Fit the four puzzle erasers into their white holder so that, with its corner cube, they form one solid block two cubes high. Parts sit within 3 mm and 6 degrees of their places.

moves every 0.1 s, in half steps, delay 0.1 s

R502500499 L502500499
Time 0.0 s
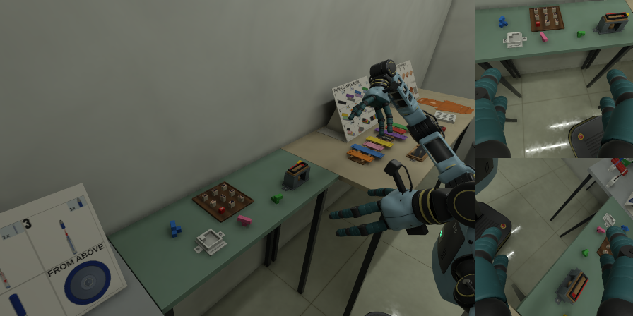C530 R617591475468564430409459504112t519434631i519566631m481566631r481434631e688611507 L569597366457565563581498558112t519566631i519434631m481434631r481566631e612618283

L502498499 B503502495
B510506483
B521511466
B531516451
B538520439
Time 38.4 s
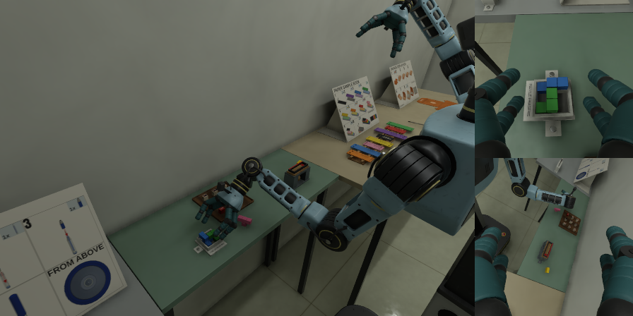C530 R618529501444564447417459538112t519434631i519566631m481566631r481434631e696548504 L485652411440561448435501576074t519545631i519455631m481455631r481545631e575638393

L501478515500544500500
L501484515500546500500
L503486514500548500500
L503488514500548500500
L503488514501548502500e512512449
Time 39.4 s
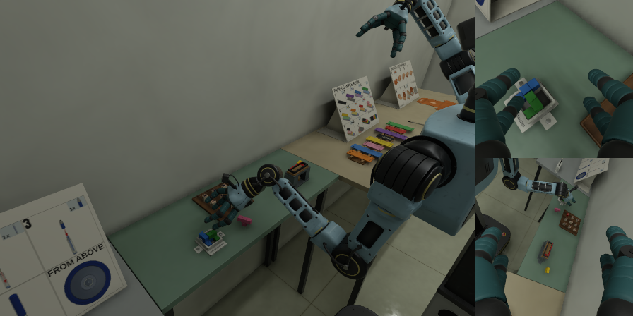C530 R618529501444564447417459538112t519434631i519566631m481566631r481434631e696548504 L485647419421561497497501600074t519545631i519455631m481455631r481545631e581643374

L505492506500550500500
L505494506500550500500
L506494504500548500500
L508494503502548499500e484490432
L507494501502548499500
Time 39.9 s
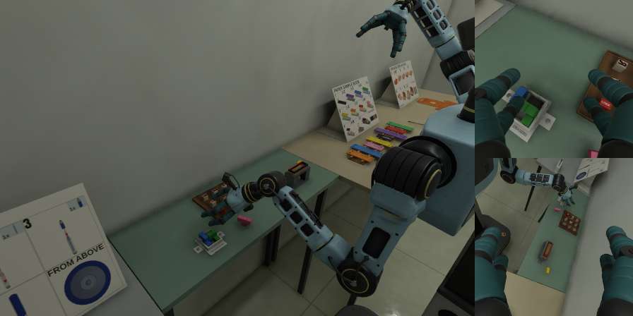C530 R618529501444564447417459538112t519434631i519566631m481566631r481434631e696548504 L486646421425562524531501595074t519545631i519455631m481455631r481545631e580643362

L509494500502548499500
L508494498502548499500
L510494497500548500500
L513496498500550500500
L514496497500550500500e470468435
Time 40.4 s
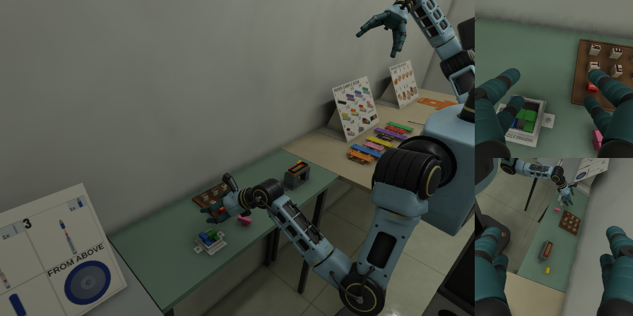C530 R618529501444564447417459538112t519434631i519566631m481566631r481434631e696548504 L489645422438562548562501579074t519545631i519455631m481455631r481545631e576639348

L515496499502550499500e467466438
L515496499502548499500
L517496498502548499500
L520496499500548500500
L520496499500548500500
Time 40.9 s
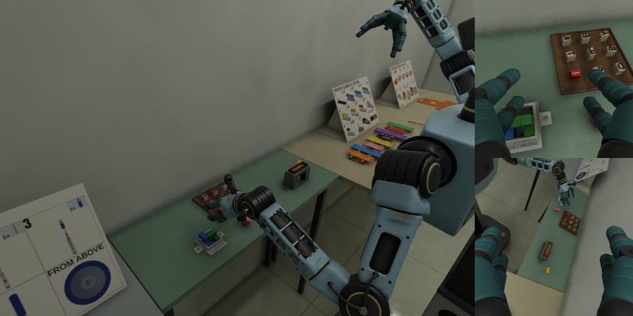C530 R618529501444564447417459538112t519434631i519566631m481566631r481434631e696548504 L493644423458562567585501553074t519545631i519455631m481455631r481545631e570632337

L521498501499548498500
L523498502499548498500
L526498503500548500500
L526498503502548499500
L527498504502550499500
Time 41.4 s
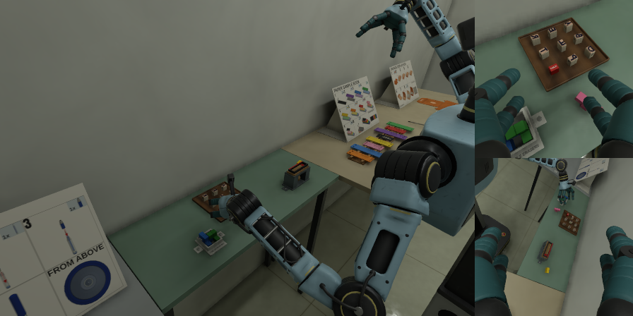C530 R618529501444564447417459538112t519434631i519566631m481566631r481434631e696548504 L498644424483562577598501521074t519545631i519455631m481455631r481545631e564627333

L527496504500550500500
L530498505500548500500
L531500504500548500500
L531500504500548500500
L533500504499546498500
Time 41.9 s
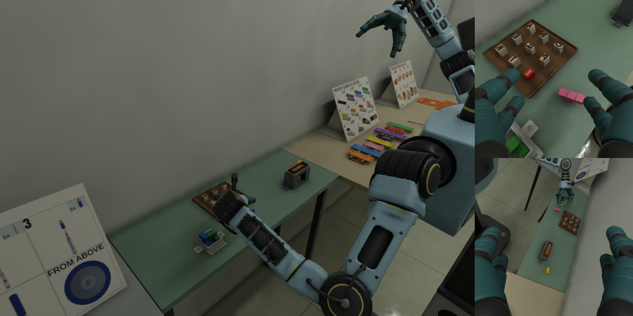C530 R618529501444564447417459538112t519434631i519566631m481566631r481434631e696548504 L504644425511562578599500486074t519545631i519455631m481455631r481545631e557624335

L531500504499544498500
L530506505500538500500
L523512506500530500500
L519518506500520500500
L513520507
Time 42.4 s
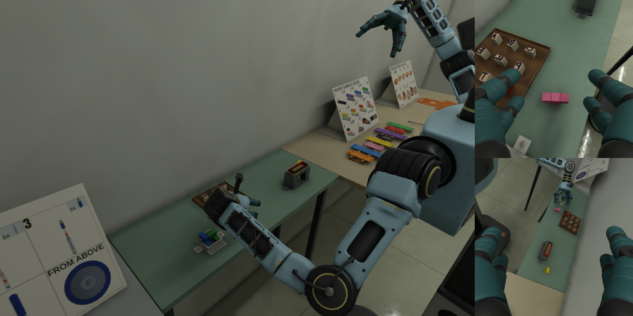C530 R618529501444564447417459538112t519434631i519566631m481566631r481434631e696548504 L510646427531562572592500461074t519545631i519455631m481455631r481545631e551622338

L507518505
hold
hold
L502500499
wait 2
L504510504t500495500i500504500m500504500r500495500
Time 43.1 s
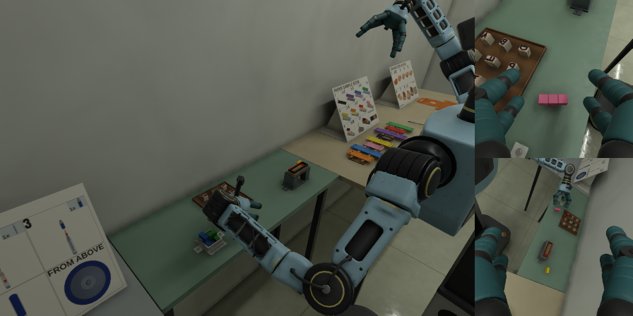C530 R618529501444564447417459538112t519434631i519566631m481566631r481434631e696548504 L511648427532562572591500459074t519545631i519455631m481455631r481545631e551623339

L507522510
L507534514t500495500i500504500m500504500
L508538516501498502500t500495500i500504500m500504500r500495500
L506540513t500499500i500501500m500501500r500499500
L506536508t500496500i500506500m500506500r500493500
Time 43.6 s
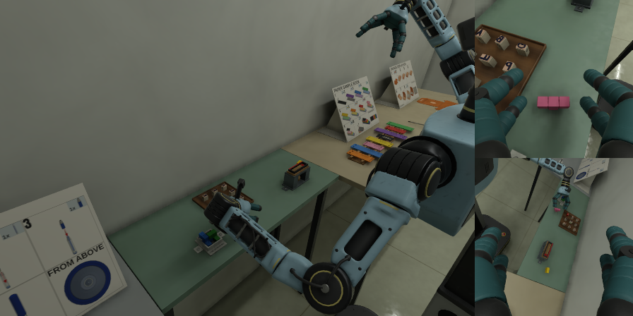C530 R618529501444564447417459538112t519434631i519566631m481566631r481434631e696548504 L512654430532562572591500460063t519539631i519460631m481460631r481539631e552625340

L504526504t500499500i500503500m500503500r500498500
L503516501t500496500i500505500m500505500r500495500
L502508499t500501500i500500499m500500499r500501500
Lt500501500
Li500499500m500499500
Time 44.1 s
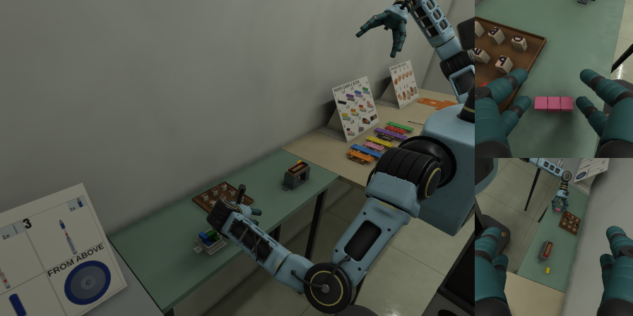C530 R618529501444564447417459538112t519434631i519566631m481566631r481434631e696548504 L512659431531562572592500460057t519537631i519464631m481464631r481536631e553626341

hold
hold
Lt500495500i500505500m500505500r500495500
hold
Lt500495500i500505500m500505500
Lt500495500i500505500m500505500r500495500
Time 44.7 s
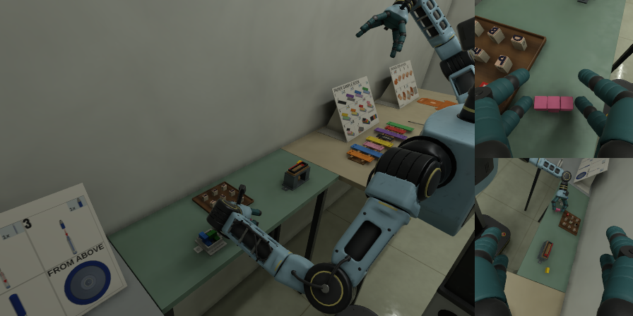C530 R618529501444564447417459538112t519434631i519566631m481566631r481434631e696548504 L512659431531562572592500460050t519533631i519467631m481467631r481533631e553626341

Lt500495500i500505500m500505500r500495500
Lt500497499r500495499
Lt500495499i500509498m500509498r500491498
Lt500493498i500512497m500514497r500486497
Lt500494499
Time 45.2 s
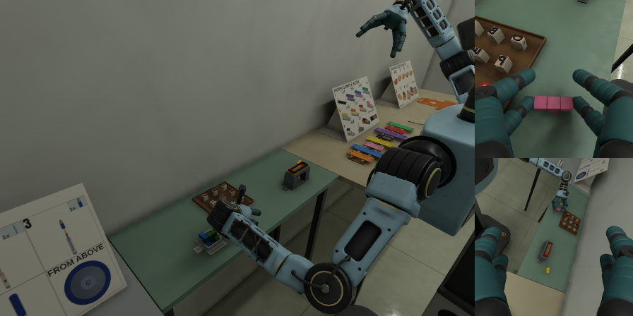C530 R618529501444564447417459538112t519434631i519566631m481566631r481434631e696548504 L512659431531562572592500460033t519526630i519476630m481470631r481529631e553626341

Lt500503501i500496501m500502500r500499500
Lt500505502r500498500
Lm500503500
L502496499
L502490499m500504500r500496500
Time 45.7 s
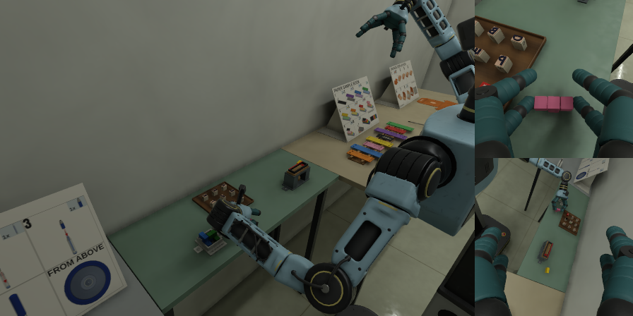C530 R618529501444564447417459538112t519434631i519566631m481566631r481434631e696548504 L512659431531562572592500460039t519528631i519473631m481470631r481530631e553626341

L502480499
L502470499m500505500r500495500
L502462499r500495499
L502456499m500506499
L502456499r500494499
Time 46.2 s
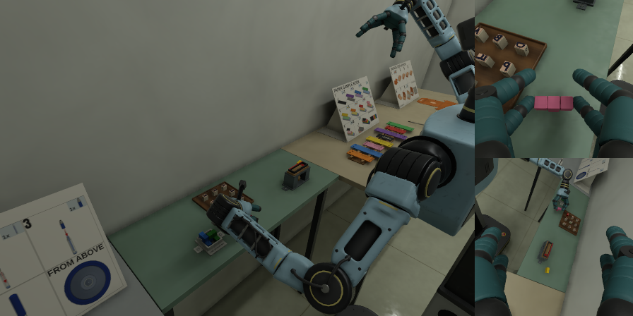C530 R618529501444564447417459538112t519434631i519566631m481566631r481434631e696548504 L512653431531562572592501460040t519528631i519472631m481470632r481530632e552625340

L502462499r500494499
L502474499m500507499
L502484499r500493499
hold
Lm500507498r500492498
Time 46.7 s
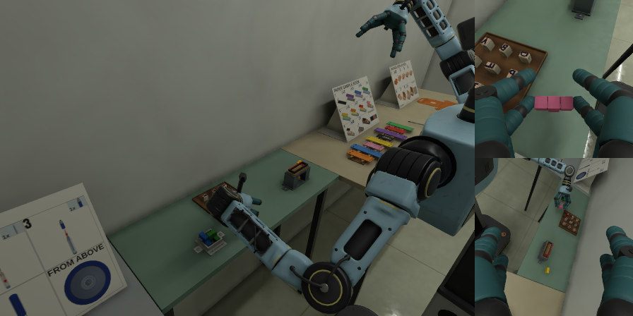C530 R618529501444564447417459538112t519434631i519566631m481566631r481434631e696548504 L512648431531562572592501460040t519528631i519472631m481470632r481530632e551623340

Lm500508498
hold
Lr500492498
Lm500509498r500491498
L500490496500496500500
L496480493500492500500
L488472486498482501500r500490498
L480470479498472501500m500510498
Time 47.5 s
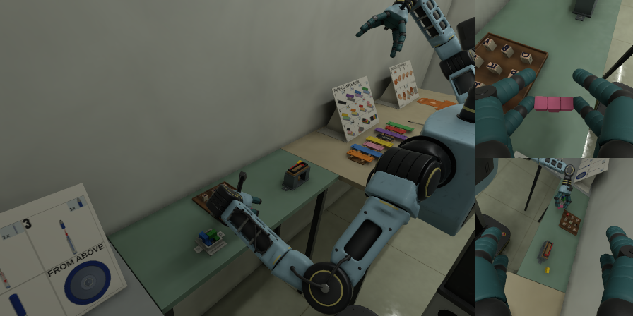C530 R618529501444564447417459538112t519434631i519566631m481566631r481434631e696548504 L512646430529562573593500463040t519528631i519472631m481470631r481530631e552623339

L473472473500462500500
L469476469500454500500r500489498
L468482467500452500500m500511498
L465486466500450500500
L465490466500450500500
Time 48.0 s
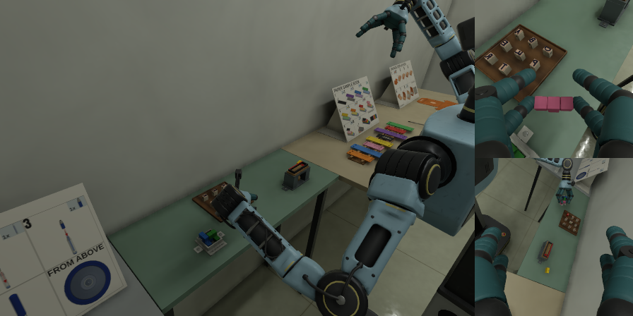C530 R618529501444564447417459538112t519434631i519566631m481566631r481434631e696548504 L505641425507563578600500491040t519528631i519472631m481470631r481530631e559624333

L465492466500450500500r500488499
L468496467500452500500m500512498
L468498467501452502500r500488498
L467500465501452502500
L467502465500450500500m500513497r500487497e530508494
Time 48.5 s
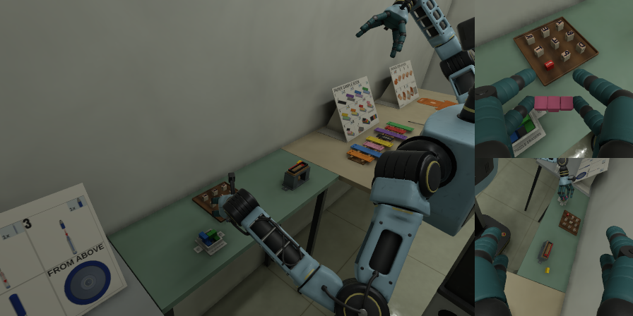C530 R618529501444564447417459538112t519434631i519566631m481566631r481434631e696548504 L497640418480563575597500526040t519528631i519472631m481470631r481529632e567626330

L465504466498450501500
L466506468498450501500
L468510467498452501500r500487497
L470514468500454500500m500514497
L475522472500462500500r500486496
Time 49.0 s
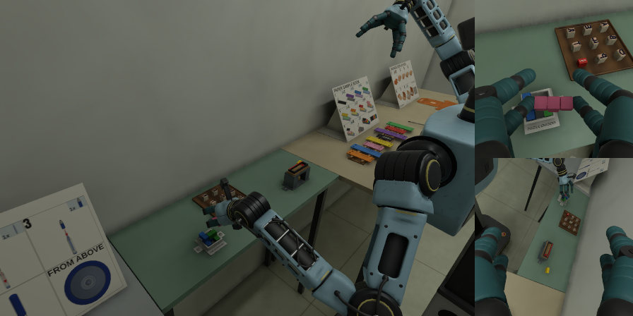C530 R618529501444564447417459538112t519434631i519566631m481566631r481434631e696548504 L489642411455563563582500558040t519528631i519472631m481470631r481529632e572629331

L480526479501470502500
L487528487500480500500
L495526494m500515497
L499518498
hold
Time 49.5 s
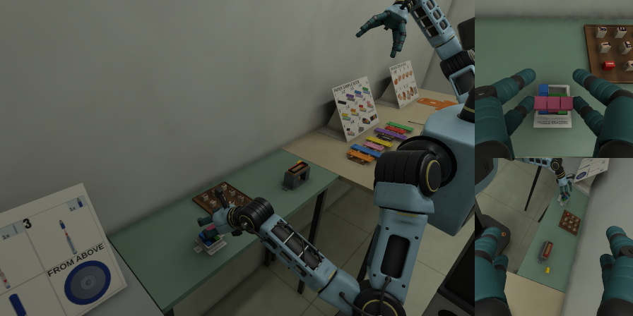C530 R618529501444564447417459538112t519434631i519566631m481566631r481434631e696548504 L485647407445563555570500571040t519528631i519472631m481471631r481529631e576632334

Lr500485496
Lm500516496
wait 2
L501500497501500502500
L501504497502502504500r500484496
L500508496503502505500m500517496
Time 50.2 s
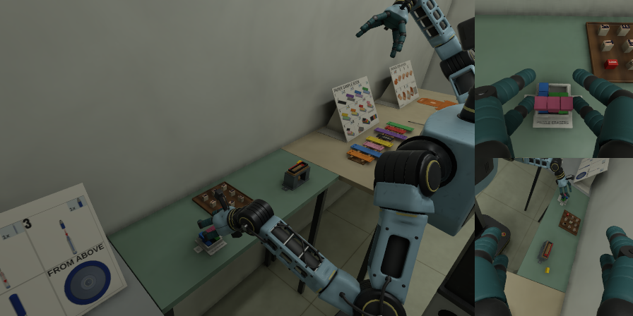C530 R618529501444564447417459538112t519434631i519566631m481566631r481434631e696548504 L485648407444563555570500571040t519528631i519472631m481471631r481529631e576632334

L501510497
L502512499
L502512499
L502514499m500518496
L501514497r500483496
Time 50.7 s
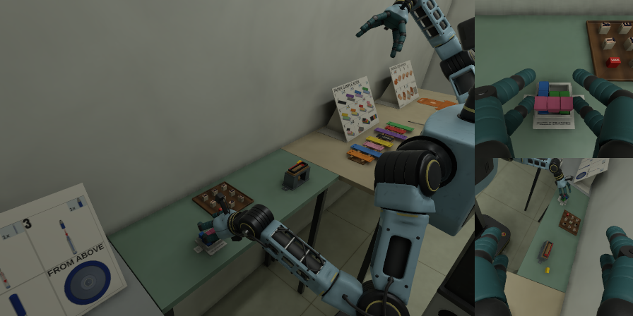C530 R618529501444564447417459538112t519434631i519566631m481566631r481434631e696548504 L485651407444561556571501571040t519528631i519472631m481471631r481529631e578632334

L502514499
L502514499
L502514499
L502514499
L501514497m500519495
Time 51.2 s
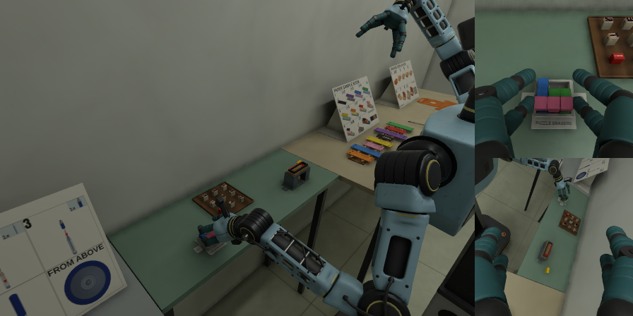C530 R618529501444564447417459538112t519434631i519566631m481566631r481434631e696548504 L485654407444561556571501571040t519528631i519472631m481471631r481529631e579633334

L501514497r500482495
L501514497
L502512499
L502510499
Lm500520495r500481495
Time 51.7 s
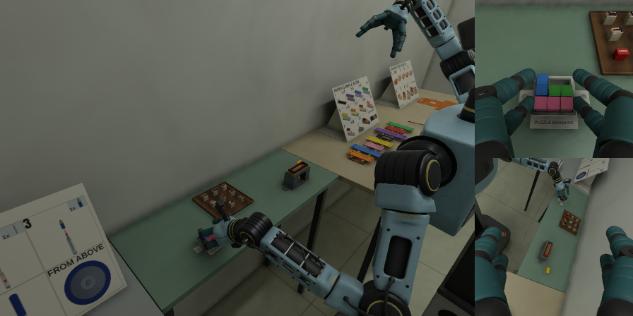C530 R618529501444564447417459538112t519434631i519566631m481566631r481434631e696548504 L485657407444561556571501571040t519528631i519472631m481471631r481529631e579633334

hold
hold
hold
Lt500512500i500488500m500508498r500493498
Lt500516500i500484500m500502499r500500499
Lm500499499r500502499
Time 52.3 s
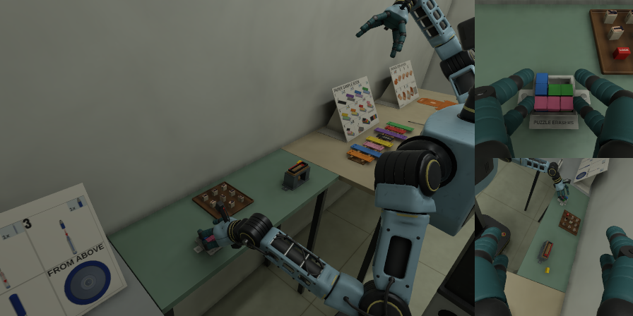C530 R618529501444564447417459538112t519434631i519566631m481566631r481434631e696548504 L485657407444561556571501571057t519537632i519465631m481470631r481530631e579633335

Lm500496499r500504500
Lm500494500r500506500
Lm500492500r500508500
Lm500490500r500509500
Lm500491500r500508500
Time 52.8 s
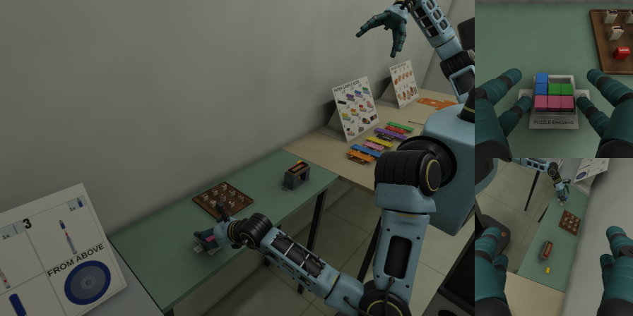C530 R618529501444564447417459538112t519434631i519566631m481566631r481434631e696548504 L485657407444561556571501571071t519544631i519457631m481462631r481538631e579633335

hold
hold
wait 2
L502494499
L501484497
L501466497
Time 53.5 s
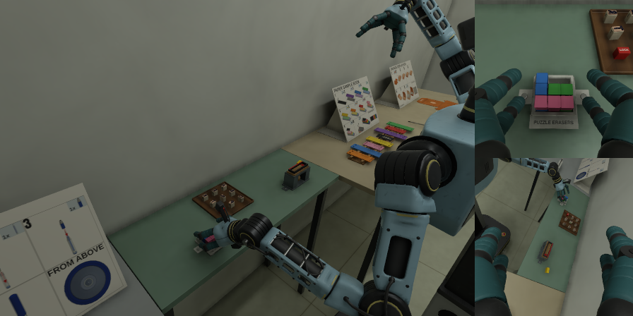C530 R618529501444564447417459538112t519434631i519566631m481566631r481434631e696548504 L485657407444561556571501571071t519544631i519457631m481456631r481543631e579633334

L504444496
L509420491e481486485
L515400486
L521388479
L526384471
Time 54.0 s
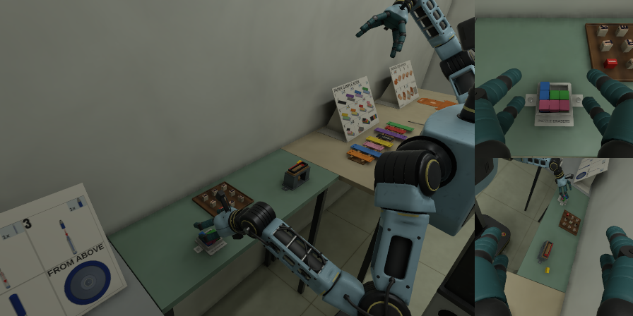C530 R618529501444564447417459538112t519434631i519566631m481566631r481434631e696548504 L486643406444561556571501571071t519544631i519457631m481456631r481544631e577631331

L530390467
L534400465
L533416468
L530434471
L524450477e496488487
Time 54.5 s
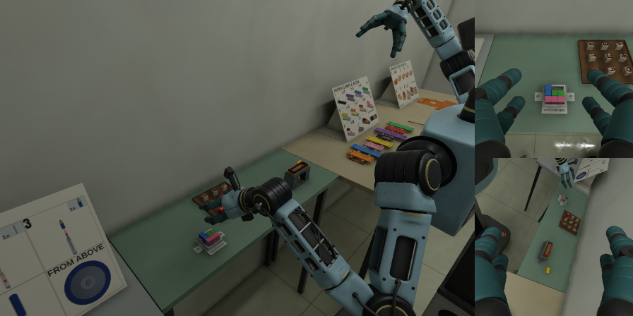C530 R618529501444564447417459538112t519434631i519566631m481566631r481434631e696548504 L493622399444561556571501571071t519544631i519457631m481456631r481544631e575628328

L518466482
L510478488
hold
L503496496
hold
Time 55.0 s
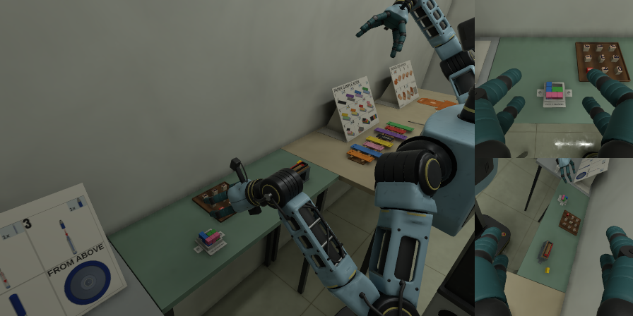C530 R618529501444564447417459538112t519434631i519566631m481566631r481434631e696548504 L495616396444561556571501571071t519544631i519457631m481456631r481544631e575627327

hold
hold
B501500500
B507504500
B519510500
B533516499
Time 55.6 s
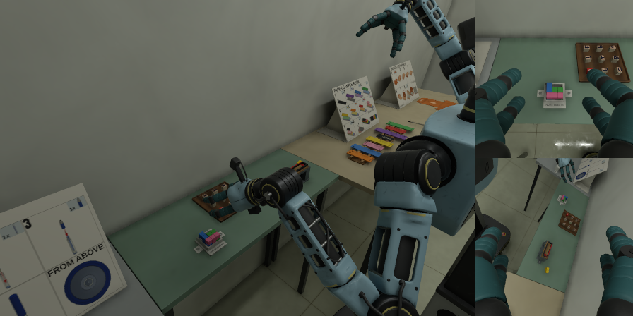C530 R617528502444564447417458538112t519434631i519566631m481566631r481434631e692548506 L493615397443561556571501571071t519544631i519457631m481456631r481544631e571627328

B543521499
B549524499
B550525499
B547523499
B539519499
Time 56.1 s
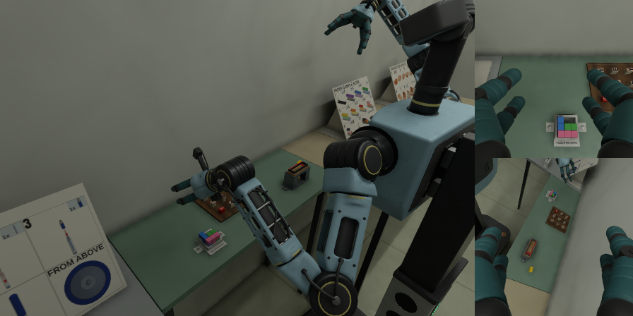C530 R590529515444564447417459538112t519434631i519566631m481566631r481434631e668548517 L467617411444561556571501570071t519544631i519457631m481456631r481544631e547627341

B527513499
B513506500
hold
hold
hold
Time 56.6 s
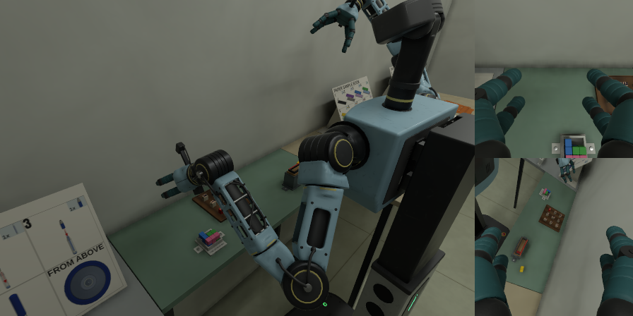C530 R585529518444564448417459538112t519434631i519566631m481566631r481434631e662548521 L461616414444561556571501570071t519544631i519457631m481456631r481544631e540627344

hold
hold
hold
hold
hold
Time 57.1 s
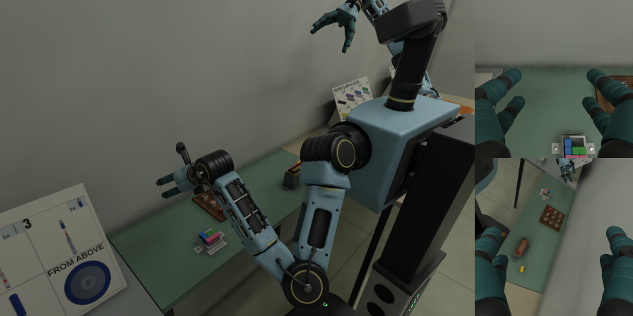C530 R583529518444564447417459538112t519434631i519566631m481566631r481434631e661548521 L460616414444561556571501570071t519544631i519457631m481456631r481544631e540627344

R505498497
hold
hold
hold
R503510501498500496500t500503500i500497500m500497500r500503500
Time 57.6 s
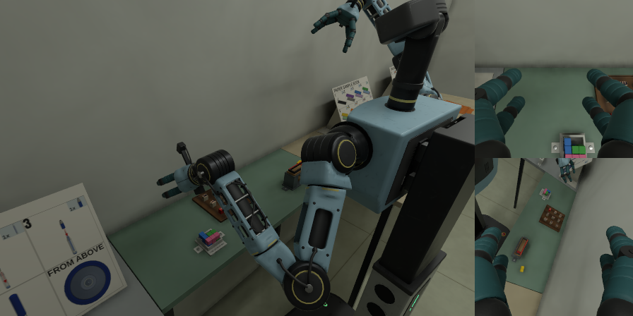C530 R584529518444564447417459538112t519434631i519566631m481566631r481434631e661548521 L460616414444561556571501570071t519544631i519457631m481456631r481544631e540627344

R503524505495500494500t500512500i500488500m500488500r500512500
R499552516492502488500
R496578524487504482500t500511500i500489500m500489500r500511500
R493604530482504478500t500511499i500490499m500490499r500510499
R494620532480504474500t500511500i500489500m500489500r500511500e506542513
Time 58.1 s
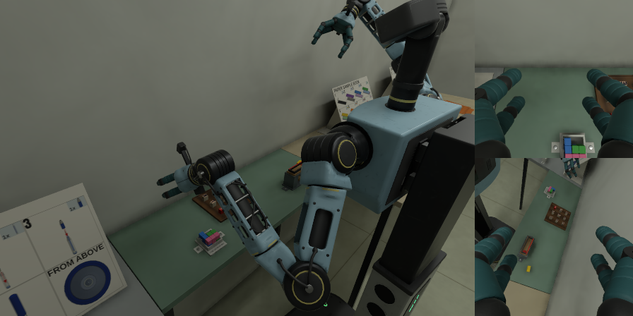C530 R583540522449565444415470542086t519449631i519552631m481552631r481448631e662553523 L460616414444561556571501570071t519544631i519457631m481456631r481544631e540627344

R495628534479506472500t500511500i500489500m500489500r500511500e505540511
R494632532479506472500t500512500i500488500m500488500r500512500
R495632530479506475500t500512500i500489500m500489500r500511500
R493634526479506475500t500511500i500489500m500489500r500511500
R492634524481506476500t500505500i500495500m500495500r500505500
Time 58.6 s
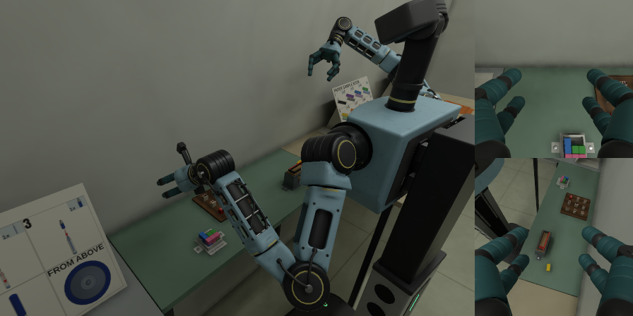C530 R581568529459564435413493548052t519467631i519536631m481536631r481464631e662563525 L461616414444561556571501570071t519544631i519457631m481456631r481544631e540627344

R491634522481506476500t500503500i500495500m500495500r500505500e485542510
R491634518482506478500t500502499e482540509
R492636515483506479500t500507498i500489498m500489498r500511498e481540507
R490638512484506481500t500503499i500496499m500496499r500504499e477546507
R490636507485506483500t500506499i500489498m500489498r500511498e474544506
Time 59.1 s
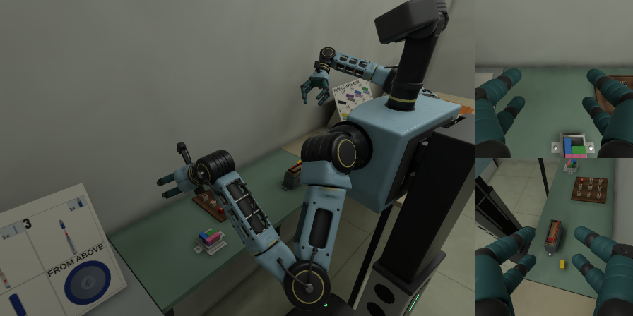C530 R579596533466561428415514551036t519474630i519527630m481527630r481473630e659572527 L461616414444561556571501570071t519544631i519457631m481456631r481544631e540627344

R488636504486506485500t500497502i500502501m500502501r500498501
R490636498488506486500t500496501i500503501m500503501r500497501
R487636493489506487500
R488634486490504489500
R488628481494504492500e470550495
